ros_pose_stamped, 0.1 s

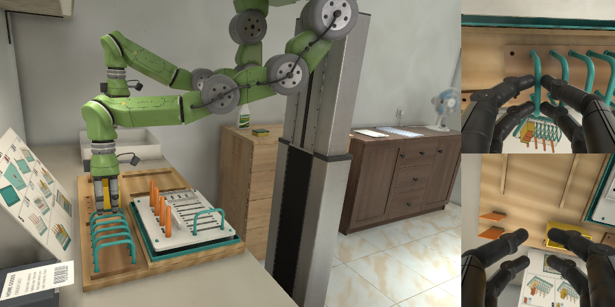R 519 -281 1052, 0 0 -100, -26 97 0, 21, tips 19 -18 147, 18 19 146, -18 18 147, -18 -19 146. L 592 16 880, 0 14 -99, 1 99 14, 5, tips 18 10 148, 18 -11 147, -18 -11 147, -18 10 147. Base. Camera 653 816 1274, -45 -85 -28, -89 45 7
right_pose: {position: {x: 0.5194, y: -0.2814, z: 1.0516}, orientation: {x: -0.130, y: 0.992, z: 0.000, w: 0.001}}
right_gripper: {position: 0.0211}
right_thumb: {thumb_x: 0.0187, thumb_y: -0.0183, thumb_z: 0.1467}
right_index: {index_x: 0.0184, index_y: 0.0188, index_z: 0.1464}
right_middle: {middle_x: -0.0184, middle_y: 0.0180, middle_z: 0.1467}
right_ring: {ring_x: -0.0184, ring_y: -0.0185, ring_z: 0.1465}
left_pose: {position: {x: 0.5923, y: 0.0163, z: 0.8803}, orientation: {x: 0.004, y: 0.998, z: 0.069, w: 0.002}}
left_gripper: {position: 0.0045}
left_thumb: {thumb_x: 0.0185, thumb_y: 0.0095, thumb_z: 0.1476}
left_index: {index_x: 0.0184, index_y: -0.0110, index_z: 0.1473}
left_middle: {middle_x: -0.0184, middle_y: -0.0107, middle_z: 0.1473}
left_ring: {ring_x: -0.0184, ring_y: 0.0098, ring_z: 0.1471}
base: {forward: 0.0000, left: 0.0000, turn_left: 0.000}

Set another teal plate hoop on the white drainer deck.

right_pose: {position: {x: 0.5196, y: -0.2814, z: 1.0515}, orientation: {x: -0.130, y: 0.992, z: 0.000, w: 0.001}}
right_index: {index_x: 0.0184, index_y: 0.0182, index_z: 0.1461}
right_middle: {middle_x: -0.0184, middle_y: 0.0175, middle_z: 0.1459}
right_ring: {ring_x: -0.0184, ring_y: -0.0186, ring_z: 0.1464}
left_pose: {position: {x: 0.5921, y: 0.0166, z: 0.8799}, orientation: {x: 0.004, y: 0.998, z: 0.069, w: 0.001}}
left_gripper: {position: 0.0000}
left_thumb: {thumb_x: 0.0185, thumb_y: -0.0036, thumb_z: 0.1410}
left_index: {index_x: 0.0184, index_y: 0.0055, index_z: 0.1393}
left_middle: {middle_x: -0.0184, middle_y: 0.0054, middle_z: 0.1392}
left_ring: {ring_x: -0.0184, ring_y: -0.0054, ring_z: 0.1395}
